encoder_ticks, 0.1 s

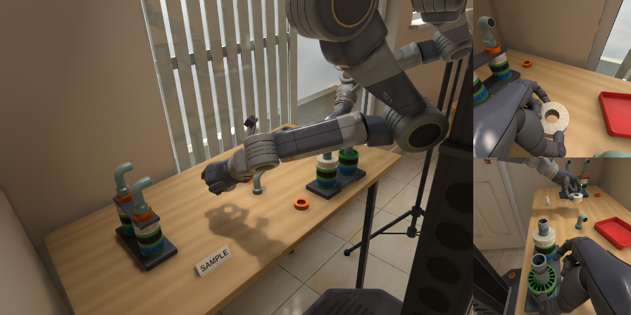R joints 81 57 -123 97 105 -63 -47, 241 -140 103, -56 22 -80, 36 93 0, 41, tips 16 9 119, 15 86 120, 6 45 68, -10 42 59, -22 40 54. L joints 68 -37 -23 113 32 -47 -15, 377 227 90, 41 -44 -80, -74 -67 0, 32, tips 17 -16 113, 15 -79 114, 6 -45 62, -10 -43 56, -22 -42 51. Torso joints 657. Base. Camera -208 634 534, 70 -54 -46, -65 -76 -9
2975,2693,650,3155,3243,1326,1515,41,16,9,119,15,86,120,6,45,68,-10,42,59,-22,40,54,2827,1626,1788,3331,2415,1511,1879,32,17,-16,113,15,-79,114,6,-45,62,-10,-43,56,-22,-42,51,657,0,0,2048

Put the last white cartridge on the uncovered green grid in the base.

2963,2714,702,3156,3255,1326,1542,40,15,10,115,15,84,117,6,44,73,-10,42,63,-21,40,57,2842,1597,1791,3366,2445,1413,1777,17,17,-25,111,17,-69,112,6,-45,62,-10,-44,55,-21,-41,52,657,0,0,2048
